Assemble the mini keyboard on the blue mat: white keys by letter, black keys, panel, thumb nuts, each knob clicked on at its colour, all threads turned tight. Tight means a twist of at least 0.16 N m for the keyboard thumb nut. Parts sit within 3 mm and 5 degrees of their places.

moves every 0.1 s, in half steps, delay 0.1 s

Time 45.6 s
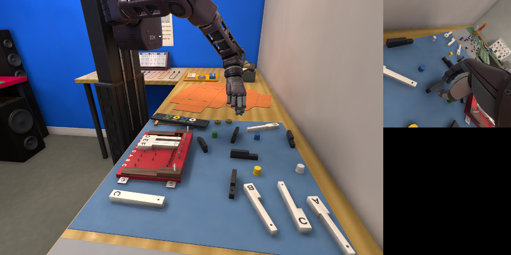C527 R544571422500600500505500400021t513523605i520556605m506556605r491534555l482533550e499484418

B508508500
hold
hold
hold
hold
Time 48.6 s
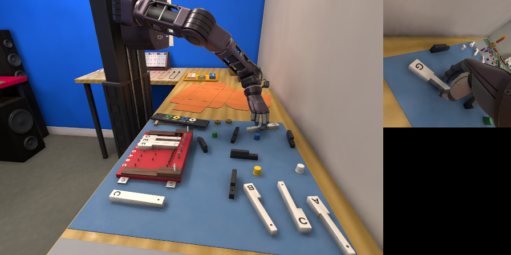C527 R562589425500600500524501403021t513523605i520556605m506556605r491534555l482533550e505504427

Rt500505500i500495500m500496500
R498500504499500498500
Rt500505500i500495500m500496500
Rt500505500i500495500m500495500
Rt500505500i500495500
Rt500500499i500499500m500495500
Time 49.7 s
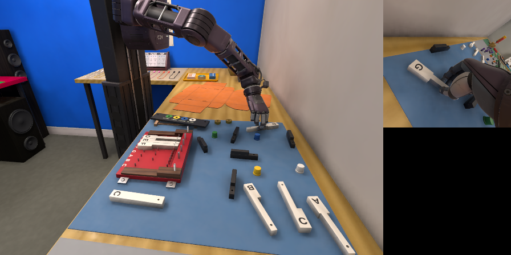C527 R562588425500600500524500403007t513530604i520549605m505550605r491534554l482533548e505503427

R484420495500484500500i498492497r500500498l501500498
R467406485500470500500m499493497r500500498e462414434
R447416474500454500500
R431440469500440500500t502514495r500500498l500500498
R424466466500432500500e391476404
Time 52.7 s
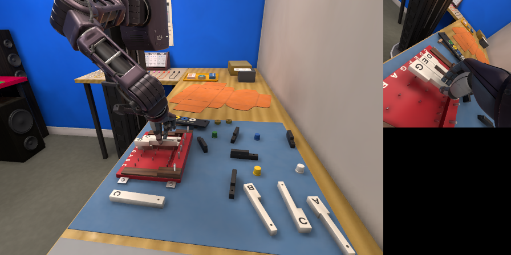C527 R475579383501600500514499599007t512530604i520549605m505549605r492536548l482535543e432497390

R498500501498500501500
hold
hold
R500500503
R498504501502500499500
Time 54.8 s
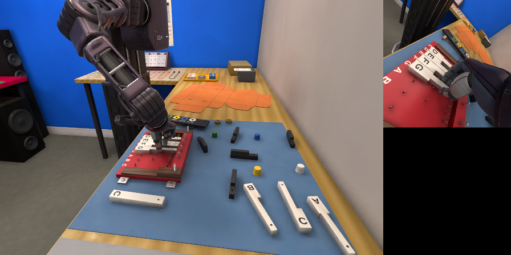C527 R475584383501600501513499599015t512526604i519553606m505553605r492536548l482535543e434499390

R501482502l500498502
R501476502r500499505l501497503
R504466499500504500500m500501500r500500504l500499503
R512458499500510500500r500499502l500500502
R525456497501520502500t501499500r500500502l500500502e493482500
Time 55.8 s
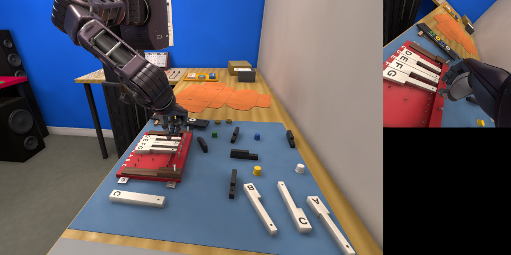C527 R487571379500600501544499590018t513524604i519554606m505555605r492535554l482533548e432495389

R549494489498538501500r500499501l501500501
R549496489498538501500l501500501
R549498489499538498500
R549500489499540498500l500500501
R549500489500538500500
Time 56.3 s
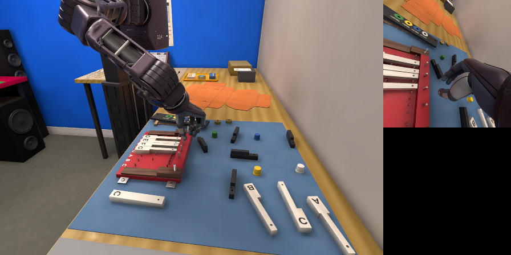C527 R499571376500600501571499570018t513524604i519554606m505555605r492534556l482533550e436495389

R549498489500538500500
R546498489499538498500
R542498490497536500500
R534498493498528501500
R525498497500520500500
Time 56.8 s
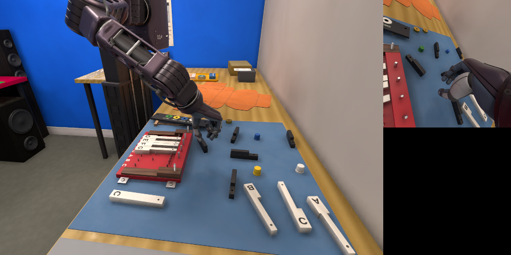C527 R510571373500600500589500546018t513524604i519554606m505555605r492534556l482533550e440495389

R514498499
hold
hold
hold
B500498501
B502492504
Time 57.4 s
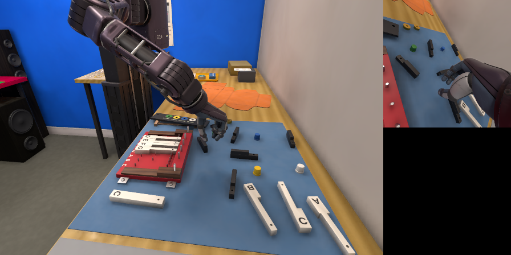C527 R512571373500600500591499542018t513524604i519554606m505555605r492534556l482533550e441496389

B504483509
B507473514
B509464517
B512457521
B513451524
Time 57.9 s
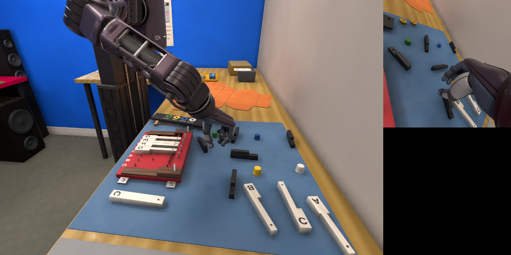C527 R517571361501600500588499547018t513524604i519554606m505555605r492534556l482533550e445496374

B514447527
B515443529
B516443529
B517441529
B516443529
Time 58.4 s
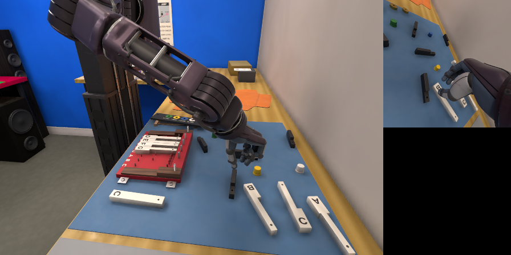C527 R529571340500600500583499556018t513524604i519554606m505555605r492534556l482533550e456496345

B515446527
B513451525
B511458521
B509464519
B508471515
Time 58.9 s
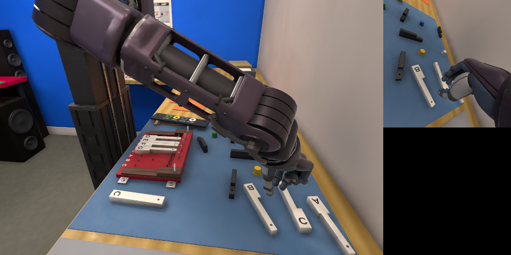C527 R541571323500600501578499563018t513524604i519554606m505555605r492534556l482533550e468495322

B505480510
B502490504
hold
hold
hold
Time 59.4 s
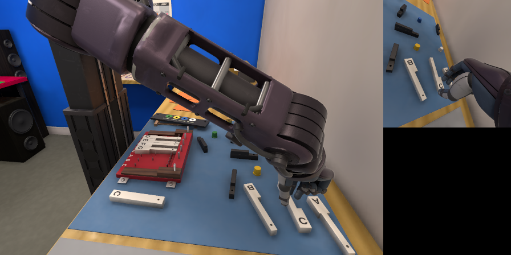C527 R543570320500600500577499564018t513524604i519554606m505555605r492534556l482533550e470495317

hold
R502500499500502500500
R509498501500508500500
R520498501500516500500
R533498498500526500500
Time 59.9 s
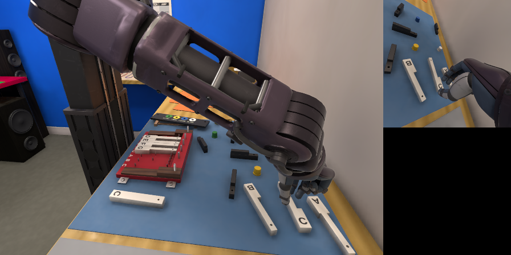C527 R545571319500600501580499560018t513524604i519554606m505555605r492534556l482533550e471496317

R544498496500536500500
R550498496500542500500
R552500495498542501500
R552502495498542501500
R552506495497542499500
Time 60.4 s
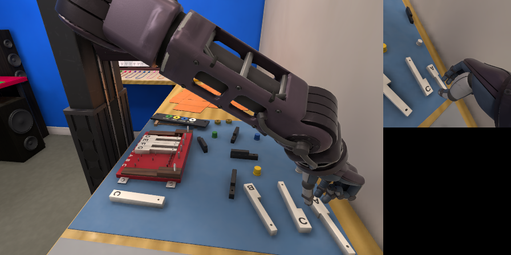C527 R557571317500600501595500530018t513524604i519554606m505555605r492534556l482533550e479495320

R552518495499542498500
R548530497500538500500e551516527
R533542498500528500500e537532524
R517546500500516500500e525534520
R504530500499508498500e512524510
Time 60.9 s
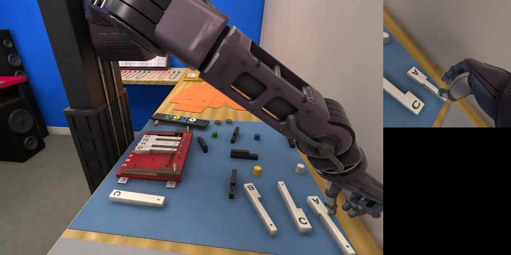C527 R567579316500600501600500503018t513524604i519554606m505555605r492534556l482533550e489499326

hold
hold
hold
hold
R499518503498500501500t500498500i501502500m500501500
R499538503
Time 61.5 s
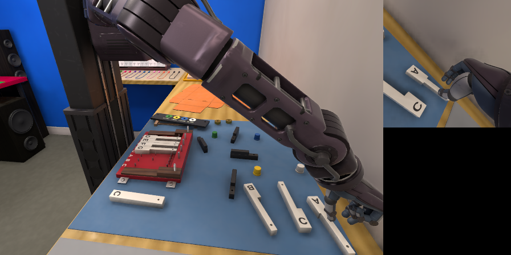C527 R567581316501600500600499502018t513524604i519554606m505555605r492534556l482533550e490501326

R500542504
R500532504
R499516503
hold
hold
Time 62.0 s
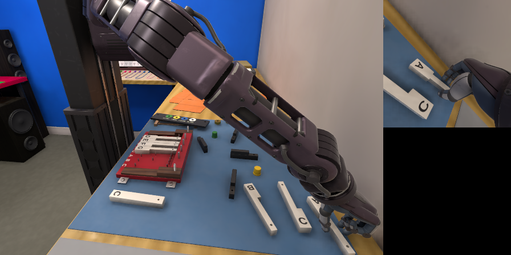C527 R567589316500600500600500502021t513522604i520556606m505555605r492534556l482533550e492507329

hold
hold
hold
R497496503
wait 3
R499500503t500505500i500494500m500495500
hold
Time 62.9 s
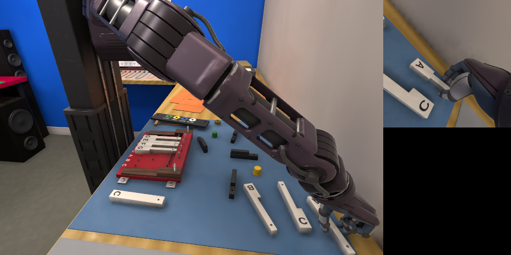C527 R567589316500600500600500502021t513523604i520556606m505555605r492534556l482533550e491507329

R499500503t500505500i499493500m500495500
Rt500504500i499493500m500495500
Rt500504500i500493499m500495500
Rt500499500i500499499m500494500
Rt500507498i499495498m500498499
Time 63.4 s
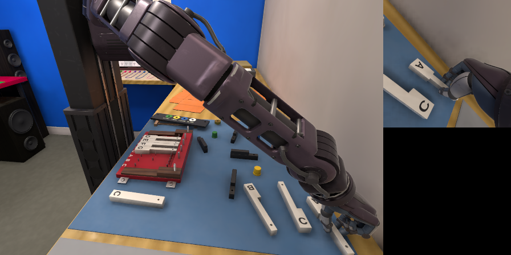C527 R568589316500600500600500502009t513526605i521548606m505548606r492534556l482533550e492507329

R497496503t501513495i498493497m500497497r500500498l500500498
R497478503t502518494i498491497m500495496
R496456506500496500500r500500497l501500498
R482432520501486502500t502515495l501501498
R463422538501474502500r500500498
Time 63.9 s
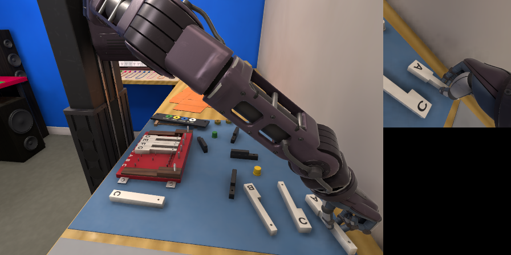C527 R567584317500600500600500504007t513528604i520547606m506548605r492534553l482533548e489501326

R444430560500460500500r500500498l500500498
R431450576500448500500
R423470583500440500500r500500498l500500498
R422484586501438502500
R420492588503436501500r500500498l500501498
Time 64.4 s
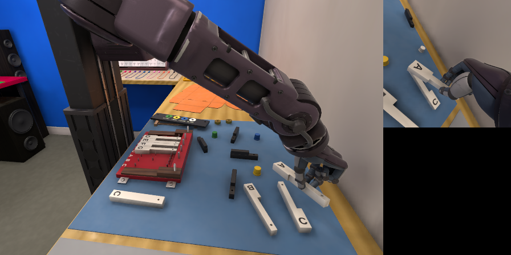C527 R552571332500600499591501542007t513528604i520547606m506548605r492534550l482533545e474493318

R420496588503436501500
R419498589503436501500
R419500589501436502500m499493497r500501499l500501499
R419500589501436502500e490498497
R420500588503438501500
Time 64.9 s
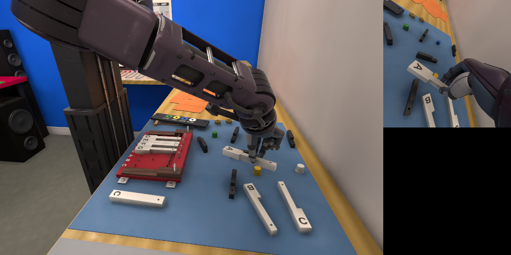C527 R532570353500600499556501583007t513528604i520547606m505548605r492534548l482535543e467494316

R420500588503438501500
R420500587501436502500m500494497r499501499
R422500586501438502500
R425500582501440502500
R440500566503454501500
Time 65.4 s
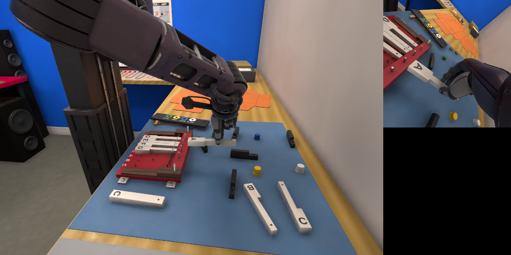C527 R513570374500600499507501600007t513528604i520547606m505548605r491535547l482535543e469495317

R458498546502468499500e522498507
R478498526500482500500e517494504
Re507498502
hold
hold
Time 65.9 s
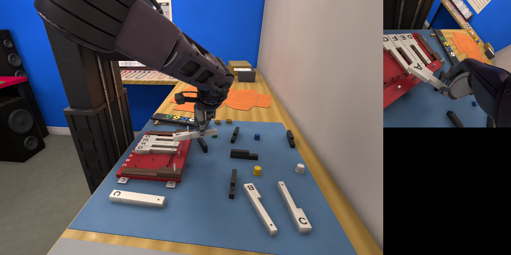C527 R505570382500600499486501599007t513528604i520547606m505548605r491535547l482535543e473495318

hold
hold
hold
R501502502t503515495r500501500
hold
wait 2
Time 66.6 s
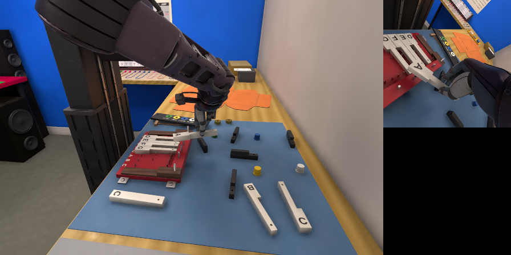C527 R506571382500600500486500599007t513528604i520547606m505548605r491536547l482535543e473495318

B498501495
B492503482
B485506464
B478509449
B474510439
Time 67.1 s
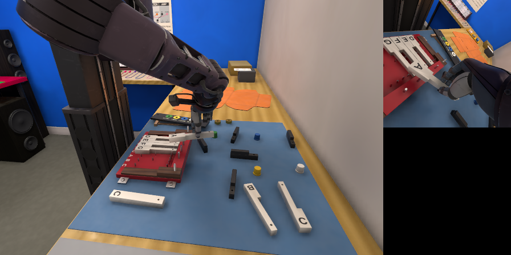C527 R499571380499600500493500600007t513528604i520547606m505548605r491536547l482535543e457495318

B473510438
B476510443
B482508456
B489504473
hold
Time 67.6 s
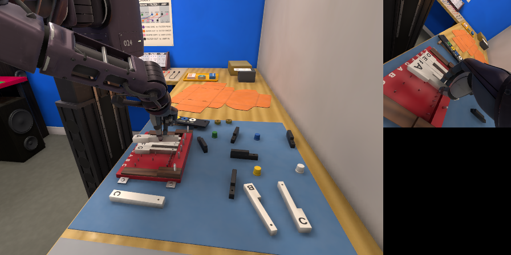C527 R475570376500600499513501599007t513528604i520547606m505548605r491536547l482535543e426495322

hold
R504502499
hold
hold
hold
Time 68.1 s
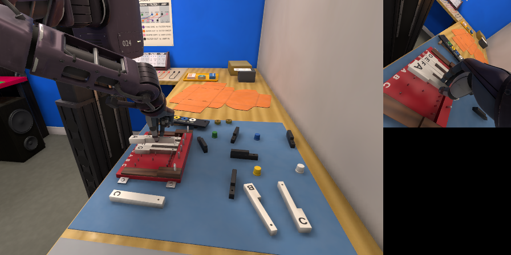C527 R475571376499600500513500599007t513528604i520547606m505548605r491536547l482535543e426495322

hold
hold
R498516504
R496534505502500499500
R496544505
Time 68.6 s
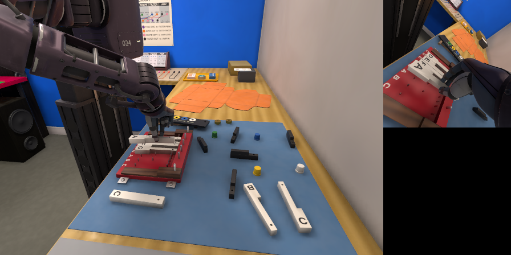C527 R474574376499600500513500599007t513528604i520547606m505548605r491536547l482535543e427497322

R500542503
R501528504
hold
hold
hold
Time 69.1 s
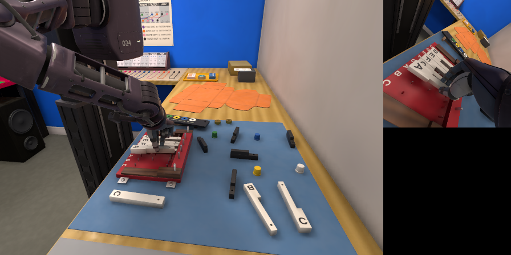C527 R474580377500600500513500599007t513528604i520547606m505548605r491536547l482535543e429499323

hold
hold
R502498499
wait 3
R499502506500500503500
R499504506501500504500
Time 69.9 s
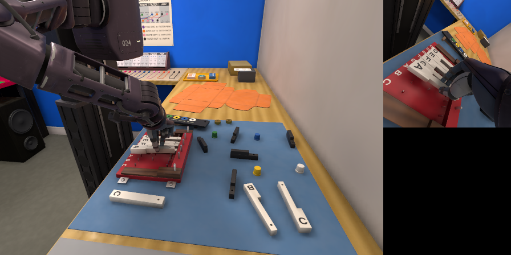C527 R474580376500600500513500599007t513528604i520547606m505548605r491536547l482535543e429499323

R499506506
hold
R500506503
R500510503500502500500
R500512503
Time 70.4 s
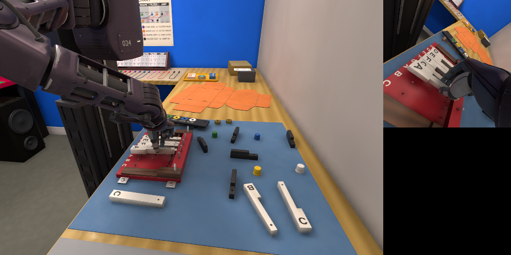C527 R474581377498600501513499599007t513528604i520547606m505548605r491536547l482535543e430500323

R501512502
R501514502
R501516502
hold
hold
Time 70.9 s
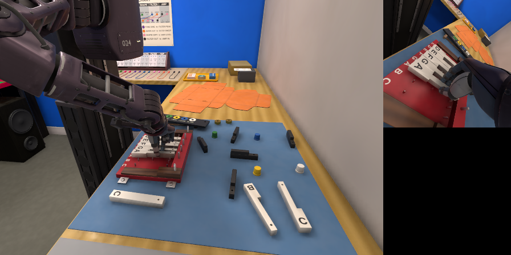C527 R474585377498600501514499599007t513528604i520548606m505548605r491536547l482535543e431502323

hold
Rt502512496i499493498m500496498
R500498503t501504499i500498499m500498499
Rt500499500i500501500m500501500
R500498503t500497500i500503500m500503500
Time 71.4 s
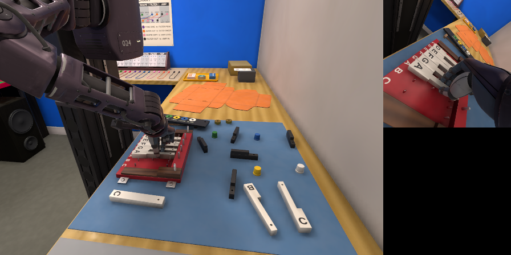C527 R474585377498600501514499599009t513527605i521548606m506549605r491536547l482535543e431502323

R500494503t500496500i500505500m500505500
R500490503i499504500
R501484502t500499500i499505500r500500501l500500501
R503476500500502500500l500498502
R511468492500508500500i500501499m500501500r500498505l501497503
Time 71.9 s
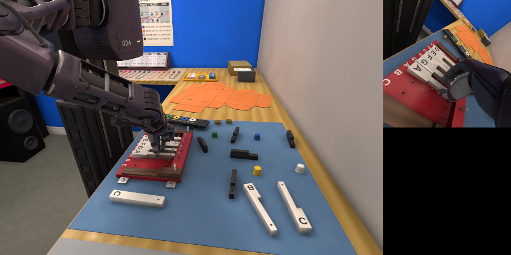C527 R475582377498600501515499599018t513524604i520555606m506554605r491536548l482535544e430501323

R527464480498516501500r500499503l500499503e489478496
R552468459498530501500r500498504l500500502e498478497
R576476441497542500500r500499503l500500502
R589484429499552498500t499500500
R595490427499554498500r500500502
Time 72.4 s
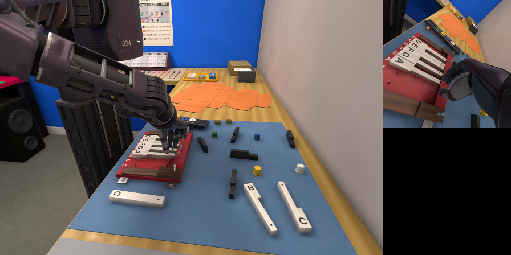C527 R489575365498600501541500591018t513524604i520554605m506554605r492533554l482533548e430497323

R594496425499554498500l501500501
R595500427497554500500l501500501e536500505
R594500425497556500500r500500501l500500501e545496507
R595500427498556497500l500500501e552496509
R596502424498554497500l500500501
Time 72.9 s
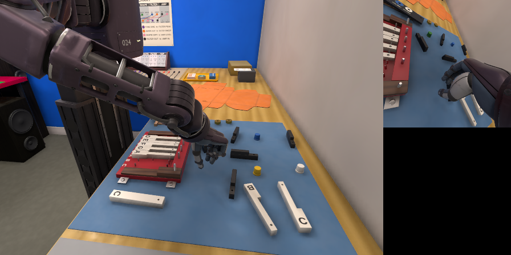C527 R512575347499600501578500562018t512524604i520554605m506554605r492533555l482533549e439497324

R594504425496554498500
R592510427497554500500
R587516433499552498500
R565526450499538498500
R543530468496526498500
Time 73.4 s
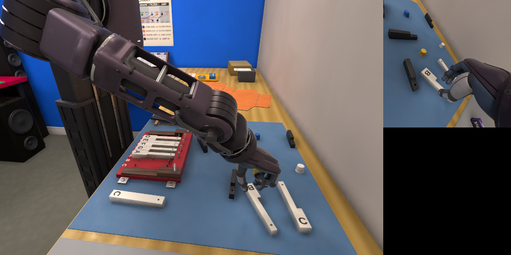C527 R534578329500600501597500525018t512524604i520554605m506554605r492533555l482533550e454501330

R519522486e528512514
hold
hold
R498498504500500500500
hold
hold
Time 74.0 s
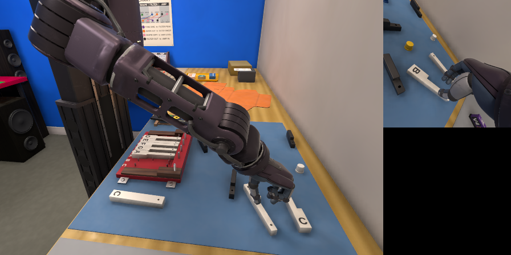C527 R536580327500600500598500519018t512524604i520554605m506554605r492533555l482533550e458502331

R497520502t500498500i500502500m500502500
R497538502
R498542501t500499500
R500530503
R500516503
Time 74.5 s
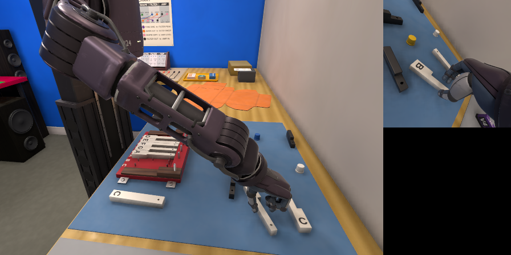C527 R536588327500600500598500520022t512522604i520556605m506556605r492533555l482533550e459508334

hold
R498500501
hold
hold
Rt500505500i500496500m500495500
R500500503
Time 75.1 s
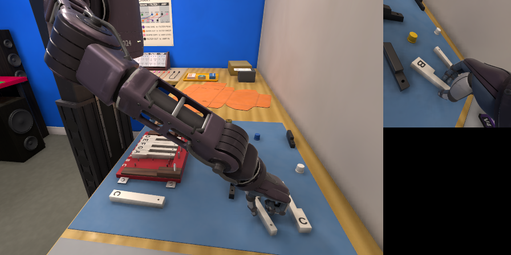C527 R536589327500600500598500519020t512523605i520556605m506555605r492533555l482533550e459509334

Rt500505500i500496500m500495500
Rt500505500i500496500m500495500
Rt500504500i500496500m500495500
Rt501500500i500495500m499500500
Rt501504499i500499500m499498499
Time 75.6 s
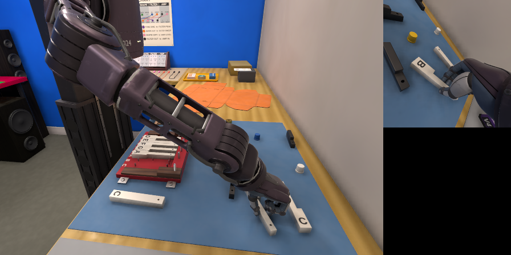C527 R536589327500600500598500519010t512527605i520550606m506550606r492533555l482533550e459510334

R497496502t501511496i499497498m499495497r500501498l500500499
R497480502t501516494i499495497m500492496r500500497l501500498
R495456504t501516494i499494497
R490426510502494499500i499493498r500500498l501501498
R477406519502488499500t501514495r500500498l501500498e465428469
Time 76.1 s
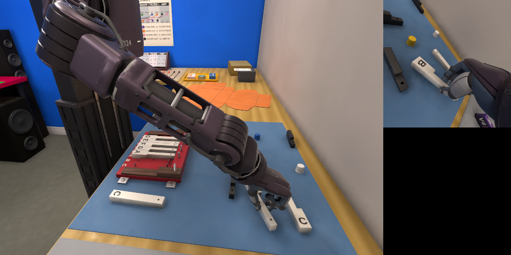C527 R535582327500600500598500521008t513530604i520550605m506550605r492534553l483533548e457504331

R455406531500476500500m499492497r500500498l500500498
R436420545500466500500r500500498l500500498
R420442557501454502500
R412460563501448502500r500500498l500500498
R406478565500446500500e428492484
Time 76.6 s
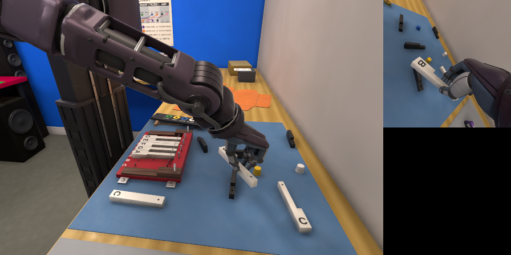C527 R520564338501600500587500549008t513530604i520550605m505550605r492534550l482533545e441492324

R403490567500446500500e439496488
R402496570501444502500t500514495r500501499l500501499
R402500570501444502500
R406502567501444502500
R406506567501444502500
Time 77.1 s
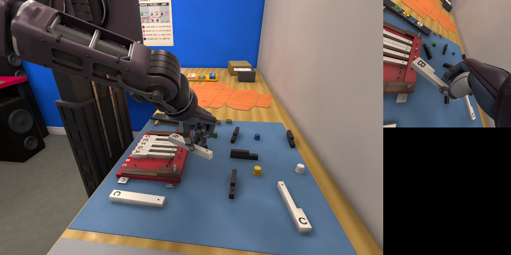C527 R496563354501600500556500583008t512530604i520550605m505550606r492534548l482534543e426492322

R404516566501446502500r500501499l500501499e467502499
R408530563500448500500
R420550557500454500500
R437566546501462502500
R461564529501476502500
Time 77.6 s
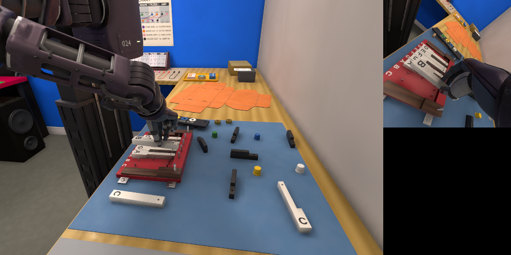C527 R476572368501600500519500598008t512530604i520550605m505550606r492535547l482535542e422495322

R481552514
R495530506
R500512503
R501502502498498501500
hold
